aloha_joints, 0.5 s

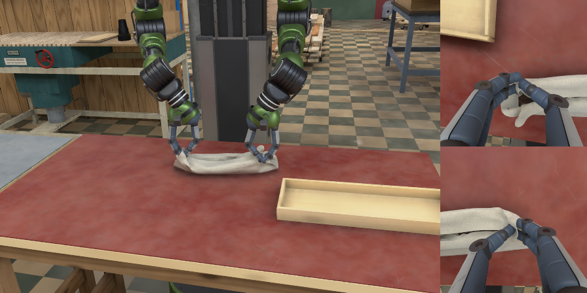R joints -27 -22 106 36 -73 94, 296 -55 68, 11 -4 -99, 24 -97 6, 0, tips 0 -4 146, 12 4 147, -12 4 147. L joints 6 -31 111 38 -78 81, 277 182 63, 9 7 -99, 11 -99 -6, 0, tips 0 14 143, 12 4 144, -12 3 145. Torso joints 805. Base. Camera 1288 367 559, -87 -27 -41, -28 96 -5
[0.097, -0.539, 1.938, 0.658, -1.356, 1.412, 0.00, 0.000, 0.014, 0.143, 0.012, 0.004, 0.144, -0.012, 0.003, 0.145, -0.471, -0.381, 1.856, 0.624, -1.283, 1.637, 0.00, 0.000, -0.004, 0.146, 0.012, 0.004, 0.147, -0.012, 0.004, 0.147, 0.805, 0.000, 0.000, 0.000]

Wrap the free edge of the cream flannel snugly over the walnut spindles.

[-0.041, -0.775, 2.042, 0.676, -1.100, 1.257, 0.00, 0.000, 0.004, 0.139, 0.012, 0.009, 0.141, -0.012, 0.011, 0.140, -0.590, -0.557, 1.952, 0.608, -1.081, 1.517, 0.00, 0.000, 0.011, 0.138, 0.012, -0.010, 0.140, -0.012, -0.009, 0.141, 0.805, 0.000, 0.000, 0.000]
